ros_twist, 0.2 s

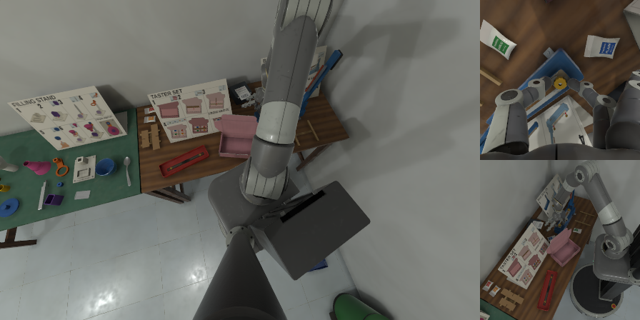R 462 -319 102, 0 1 -100, 87 49 0, 29, tips 0 -27 176, 30 123 159, 0 25 178, -30 124 158. Camera -12 127 913, 31 -18 -93, -51 -86 0

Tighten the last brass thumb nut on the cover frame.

twist: {linear: {x: 0.000, y: 0.000, z: 0.000}, angular: {x: 0.00, y: 0.00, z: 2.11}}
gripper: {position: 0.028}
thumb: {thumb_x: 0.000, thumb_y: 0.008, thumb_z: 0.000}
index: {index_x: 0.000, index_y: 0.000, index_z: 0.000}
middle: {middle_x: 0.000, middle_y: -0.006, middle_z: 0.000}
ring: {ring_x: 0.000, ring_y: 0.000, ring_z: 0.000}
